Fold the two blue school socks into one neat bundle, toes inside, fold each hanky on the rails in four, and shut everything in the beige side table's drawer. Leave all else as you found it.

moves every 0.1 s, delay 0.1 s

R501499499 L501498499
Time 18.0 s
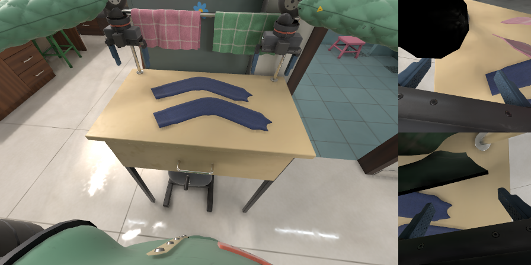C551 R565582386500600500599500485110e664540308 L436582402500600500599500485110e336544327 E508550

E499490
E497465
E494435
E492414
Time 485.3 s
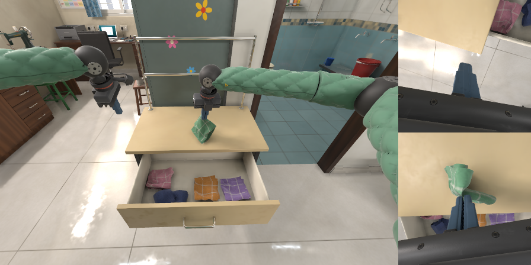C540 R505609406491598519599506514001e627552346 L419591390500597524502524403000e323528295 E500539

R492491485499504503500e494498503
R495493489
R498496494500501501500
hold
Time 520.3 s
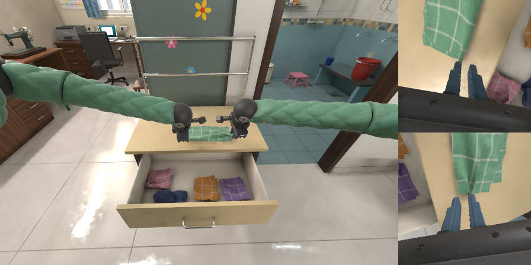C540 R542628398498592539479461590011e656560323 L483630396500590543501543410013e368535344 E500539

R502489500492486495500 L496491498493500500497
R502491502493484495500 L496491498494500500500
R502492504494484496500 L497492498495500500500
R502492506494484496500 L498492499495500500500
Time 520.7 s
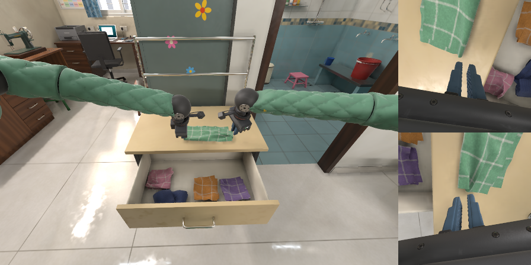C540 R543624399497596529457473586011e655556324 L481626396499594535501535406010e367532343 E500539

R502493507494484496497 L497492500495500499500
R502493508494484496500 L497492501495500499500
R501494509494485496500e489494510 L497493501495500500503e502504502
R501494509495485496500 L498494501495500500500e505499503
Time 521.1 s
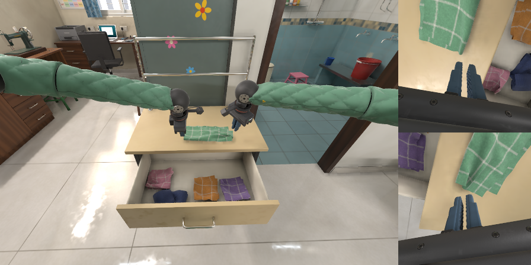C540 R544622403497598519437483576007e652553326 L481624396500596528501528404010e367532342 E500539

R501495508494484496500 L497494501495500500500
R501497507494484496500 L497494501495500500495
R501498508495484497500 L497496500496500500494
R499498507497483498503 L497497500497500500500
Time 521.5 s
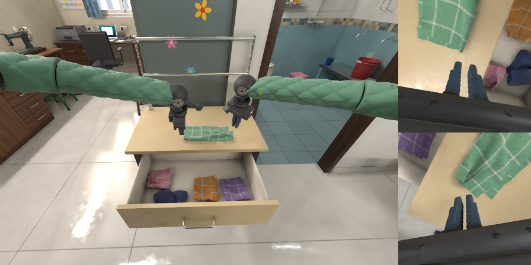C540 R545621407499599510420493560007e649552330 L480622397500598521501521402011e367530342 E500539

R499498506498483498503 L497497500497500500500
R500498507498483498503 L497497500497499500500
R500498507497483499493 L497497500497500500495
R499499506497483499500 L497497500497500500500
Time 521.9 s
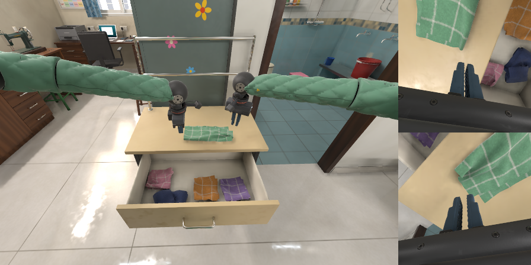C540 R545621410499600506408497538010e647552332 L479622397500599517501517401000e367531342 E500539

R499499506498483499500 L497497500497500500500
R499498506498483499500 L497498500
R499498505498484499500 L497498500498500500500
R499498504498486499500e489500508 L498498500498500500500e503505503
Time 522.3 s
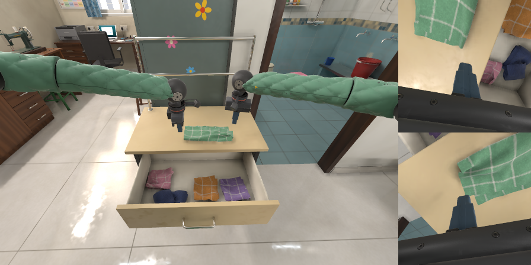C540 R544621413499600502401499515000e644552333 L478621398500599513501513401000e366531341 E500539

R500498504499489499500 L498498499498500500500e503505503
R500498502499492500500 Le503504503
R499499500499495500500 L499498499499500500500
R499499500
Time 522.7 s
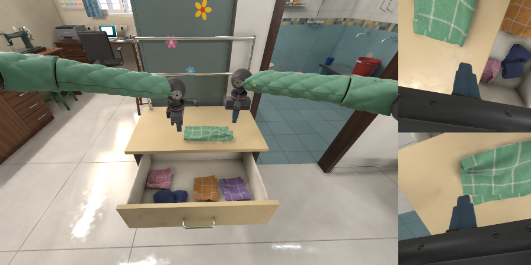C540 R545621414499600500400499502000e643551334 L477621398500599511501511401000e366531341 E500539

hold
hold
L500499499
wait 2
R500498499500500501500 L504499500500500499500
R500499499500499502500 L510499500499500498500
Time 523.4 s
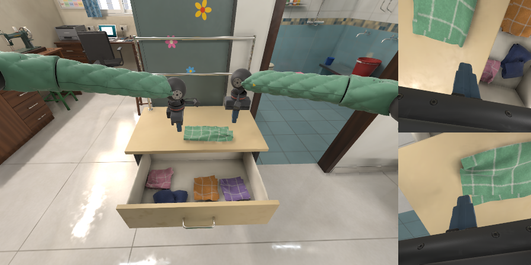C540 R544621414499600500400499502000e643551335 L477621398500599510502510401000e367531342 E500539

R500500500501499504500 L519500500498500496500
R500501500501499506500 L524501501498500495500
R501503500500500507500 L528503501498500494500e518512513
R500504500500500508500 L529505500497501494500e521512514
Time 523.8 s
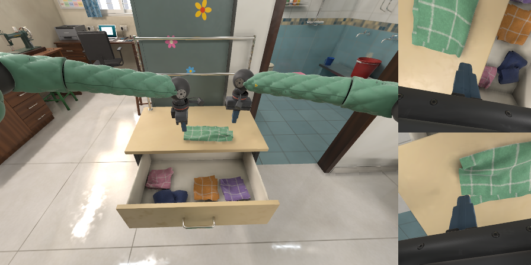C540 R545622415493600501400493500000e646554332 L486622398505600508502508400000e372534345 E500539

R499505501500499508500 L530505501497501494500
R499506501501499508500 L530506501497500493500
R499507501501499507500 L528507501497500493500
R499508501500499507500 L527508500497500493500
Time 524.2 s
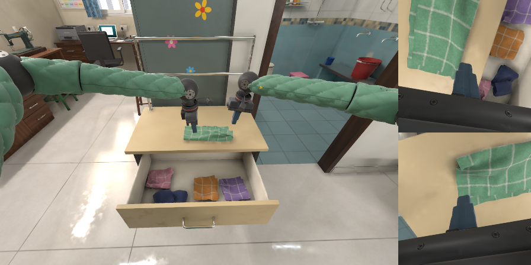C540 R544625415482598501402482500000e649558330 L498625399514599503502503400000e378539350 E500539

R497508501500499508500 L529508500498500494500e521517512
R496509501500499509500 L528509502499500494500e520517511
R497510502501499510500 L528511501500501493500e518521510
R497513502501499510500 L525513501500500493500e514524508
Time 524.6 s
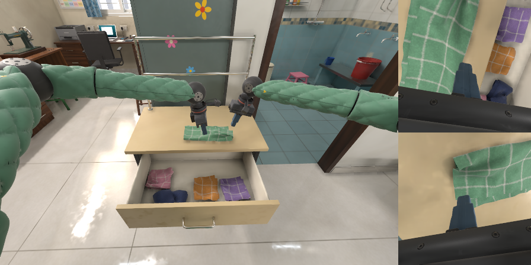C540 R543629416470595501405470498000e651564327 L510629400523597500502499400000e384545353 E500539

R497516501501499508500 L520516500501500494500e513523507
R497517501 L513517500501500496500e512521506
R496514500500500502500 L506515500e511516505
R496511499 L502512499
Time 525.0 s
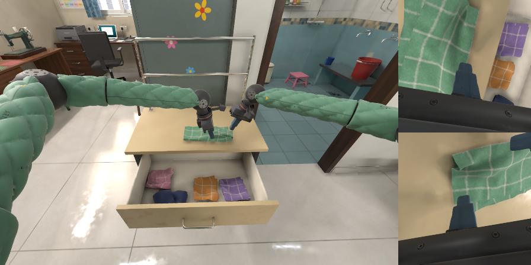C540 R543637417461592501408462497000e651570326 L518637400529596500501500400000e388552355 E500539

R498505499 L500506499
hold
hold
hold
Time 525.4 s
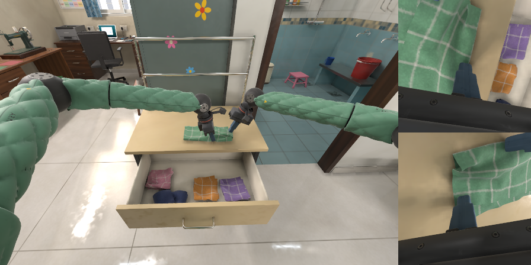C540 R542639417461592501408461497000e651570326 L519639400530595500501500400000e388553355 E500539

hold
L500500499
L500501499
L500501499
L500500499
